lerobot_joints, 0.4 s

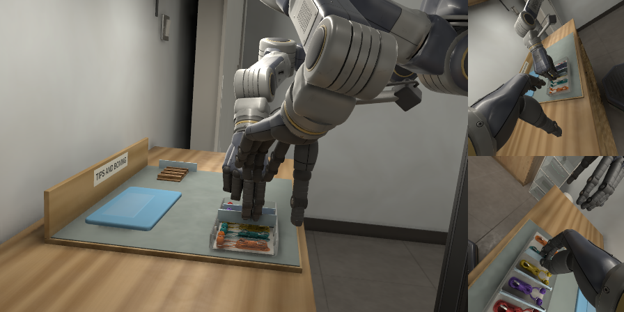R joints -12 88 -101 68 100 -48 -18, 393 221 57, 2 -9 -100, -6 99 -9, 0, tips 14 41 124, 23 54 125, 6 53 125, -10 43 56, -22 42 51. L joints 15 108 112 91 -96 -116 -164, 349 393 145, 8 -18 -98, -40 89 -20, 96, tips 15 12 123, 21 -106 124, 4 -106 125, -13 -107 122, -28 -104 102. Torso joints 502. Base. Camera 359 977 313, 9 -97 -21, -99 -11 8
{"right_j1.pos": -12.0, "right_j2.pos": 87.7, "right_j3.pos": -101.2, "right_j4.pos": 68.2, "right_j5.pos": 100.3, "right_j6.pos": -47.6, "right_j7.pos": -17.6, "right_grip.pos": 0, "right_thumb_x.pos": 14.4, "right_thumb_y.pos": 40.8, "right_thumb_z.pos": 124.1, "right_index_x.pos": 23.5, "right_index_y.pos": 53.9, "right_index_z.pos": 125.3, "right_middle_x.pos": 5.8, "right_middle_y.pos": 53.4, "right_middle_z.pos": 125.2, "right_ring_x.pos": -9.8, "right_ring_y.pos": 43.2, "right_ring_z.pos": 56.1, "right_little_x.pos": -21.9, "right_little_y.pos": 41.8, "right_little_z.pos": 50.6, "left_j1.pos": 15.3, "left_j2.pos": 108.1, "left_j3.pos": 112.4, "left_j4.pos": 90.7, "left_j5.pos": -96.2, "left_j6.pos": -115.5, "left_j7.pos": -164.1, "left_grip.pos": 100, "left_thumb_x.pos": 15.1, "left_thumb_y.pos": 12.0, "left_thumb_z.pos": 123.1, "left_index_x.pos": 21.1, "left_index_y.pos": -105.7, "left_index_z.pos": 124.2, "left_middle_x.pos": 4.0, "left_middle_y.pos": -106.2, "left_middle_z.pos": 125.3, "left_ring_x.pos": -12.5, "left_ring_y.pos": -106.9, "left_ring_z.pos": 121.5, "left_little_x.pos": -28.1, "left_little_y.pos": -104.4, "left_little_z.pos": 102.2, "t1.pos": 502.1, "forward.pos": 0.0, "left.pos": 0.0, "turn_left.pos": 0.0}

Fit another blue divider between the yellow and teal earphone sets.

{"right_j1.pos": -4.9, "right_j2.pos": 83.3, "right_j3.pos": -99.4, "right_j4.pos": 74.2, "right_j5.pos": 98.5, "right_j6.pos": -39.6, "right_j7.pos": -20.6, "right_grip.pos": 0, "right_thumb_x.pos": 15.6, "right_thumb_y.pos": 57.5, "right_thumb_z.pos": 117.3, "right_index_x.pos": 21.8, "right_index_y.pos": 45.6, "right_index_z.pos": 122.1, "right_middle_x.pos": 5.1, "right_middle_y.pos": 44.4, "right_middle_z.pos": 120.3, "right_ring_x.pos": -10.0, "right_ring_y.pos": 42.6, "right_ring_z.pos": 55.9, "right_little_x.pos": -21.6, "right_little_y.pos": 41.8, "right_little_z.pos": 50.5, "left_j1.pos": 15.4, "left_j2.pos": 107.9, "left_j3.pos": 112.5, "left_j4.pos": 90.5, "left_j5.pos": -96.2, "left_j6.pos": -115.5, "left_j7.pos": -164.1, "left_grip.pos": 100, "left_thumb_x.pos": 15.1, "left_thumb_y.pos": 12.0, "left_thumb_z.pos": 123.1, "left_index_x.pos": 21.1, "left_index_y.pos": -105.7, "left_index_z.pos": 124.2, "left_middle_x.pos": 4.0, "left_middle_y.pos": -106.2, "left_middle_z.pos": 125.3, "left_ring_x.pos": -12.5, "left_ring_y.pos": -106.9, "left_ring_z.pos": 121.5, "left_little_x.pos": -28.1, "left_little_y.pos": -104.4, "left_little_z.pos": 102.2, "t1.pos": 502.3, "forward.pos": 0.0, "left.pos": 0.2, "turn_left.pos": 0.0}
